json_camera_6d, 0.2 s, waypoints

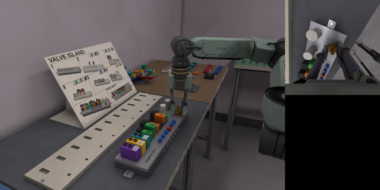R 140 57 830, 2 93 38, 99 2 -11, 24. Base. Camera 425, -2 -92 -38
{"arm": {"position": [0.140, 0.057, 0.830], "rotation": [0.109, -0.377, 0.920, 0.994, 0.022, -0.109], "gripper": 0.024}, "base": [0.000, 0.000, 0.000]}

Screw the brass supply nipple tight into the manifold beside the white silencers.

{"arm": {"position": [0.140, 0.056, 0.830], "rotation": [0.513, -0.333, 0.791, 0.858, 0.178, -0.482], "gripper": 0.014}, "base": [0.000, 0.000, 0.000]}
